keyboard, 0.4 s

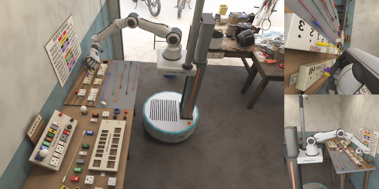R -494 1055 1372, -65 60 -47, 58 0 -81, 0, tips 24 53 155, 26 77 157, 9 63 90, -14 61 80, -31 59 72. Base. Camera 1132, 0 71 71, 100 0 0

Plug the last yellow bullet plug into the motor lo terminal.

> a5 f6 s8
